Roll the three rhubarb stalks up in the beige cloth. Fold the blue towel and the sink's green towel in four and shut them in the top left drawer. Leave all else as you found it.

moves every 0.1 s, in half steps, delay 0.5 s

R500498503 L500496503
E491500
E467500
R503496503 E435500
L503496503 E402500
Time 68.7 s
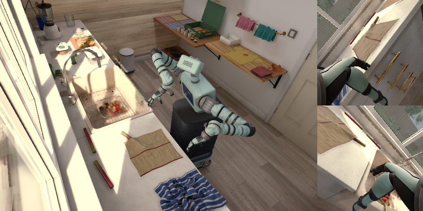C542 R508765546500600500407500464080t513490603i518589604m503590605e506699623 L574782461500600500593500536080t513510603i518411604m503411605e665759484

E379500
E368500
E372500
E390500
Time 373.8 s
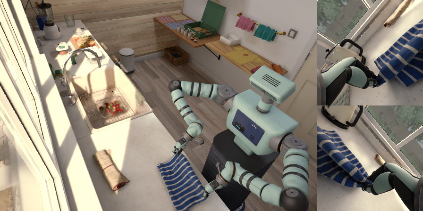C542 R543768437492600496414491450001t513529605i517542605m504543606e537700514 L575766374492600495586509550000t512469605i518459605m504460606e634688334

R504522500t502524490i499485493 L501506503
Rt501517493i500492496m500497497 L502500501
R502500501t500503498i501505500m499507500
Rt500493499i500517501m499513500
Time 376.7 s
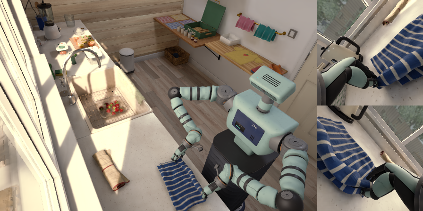C542 R544780436492600495414491450024t513521604i518558605m503558605e537708511 L575772375492600495586509550000t512469605i518459605m504460606e632692334

Rt500505500i500497500m500495500
Rm500495500
Ri500496500m500495500
Rt500503500i500496500m500495500
Rt499503500m500495500
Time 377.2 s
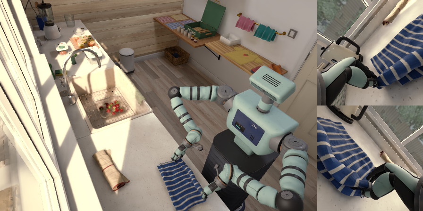C542 R544781436492600496414491450024t513521604i518558605m503558605e537708511 L575772375492600495586509550000t512469605i518459605m504460606e632692334

Rt499503500i500496500m500495500
Rt500504500i500496500m500495500
Rt500504500m500494500
Rt500504500i500496500m500494500
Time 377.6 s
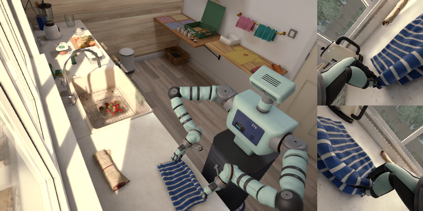C542 R544781436492600496414491450014t513526604i518554605m503551605e538708511 L575772375492600495586509550000t512469605i518459605m504460606e632692334

Rt500504500i500496500m500494499
Rt500504500i500496500m500494499
Rt500505500i500495500
Rt500506500i500494500
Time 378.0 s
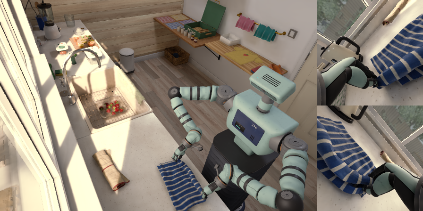C542 R544781436492600496414491450005t513530604i518549605m503545606e537708511 L575772375492600495586509550000t512469605i518459605m504460606e632692334

Rt500502499i500493499
Ri500492498
Rt501510497i499494498m501496498
Rt501519494i498491496m501494497
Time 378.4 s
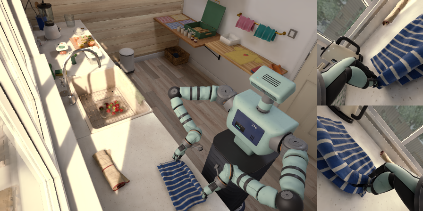C542 R544781436492600496414491450001t513531605i518547606m503541606e537708511 L575772375492600495586509550000t512469605i518459605m504460606e632692334

Rt502527490i498488494m501491495
Rt503528489i498486494
Ri499487494
Rm503490495
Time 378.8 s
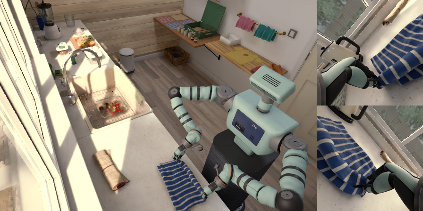C542 R544781436492600496414491450000t512529606i518542606m503541606e537708511 L575772375492600495586509550000t512469605i518459605m504460606e632692334

Rt503529489i497487494
hold
hold
Rt503529489i497485493
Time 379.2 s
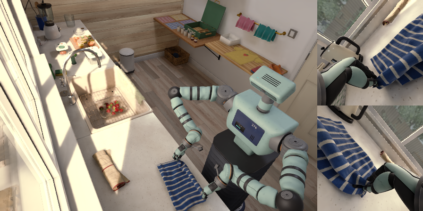C542 R544781436492600496414491450000t512530606i519541605m501541607e537708511 L575772375492600495586509550000t512469605i518459605m504460606e632692334

hold
hold
hold
hold
hold
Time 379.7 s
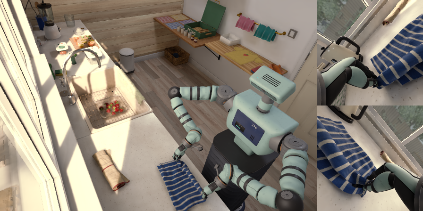C542 R544781436492600496414491450000t512531606i519543606m501542607e537708511 L575772375492600495586509550000t512469605i518459605m504460606e632692334

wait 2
R502490501 L502494501
R502480501 L503490502
R501468503 L503484502
R500460504e498466503 L506482501
R500454504 L508480502
R501454503 L506480501
R499458502 L503482502
